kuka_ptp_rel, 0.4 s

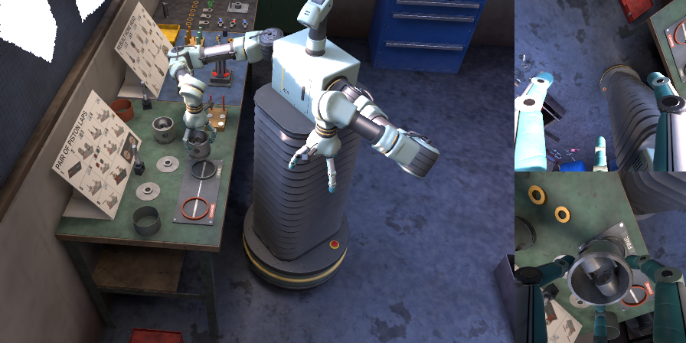R joints 74 39 -72 119 129 -129 44, 427 -165 154, 0 0 -100, 17 98 0, 82, tips 0 -49 146, 42 24 146, -42 25 146. L joints 136 73 -98 123 -117 147 -49, 305 368 385, 0 0 -100, 72 -70 0, 142, tips 0 82 147, 71 -41 147, -71 -41 147. Torso joints 389. Base. Camera 1019 1019 1390, -41 -54 -73, -81 58 2

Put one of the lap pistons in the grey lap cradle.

R: PTP_REL {A1 -5.11, A2 -2.22, A3 0.42, A4 -1.60, A5 -5.77, A6 0.45, A7 -1.04}
R: GRIP(67.3)
L: PTP_REL {A1 0.15, A2 -0.03, A3 0.01, A4 0.00, A5 0.00, A6 0.16, A7 -0.06}
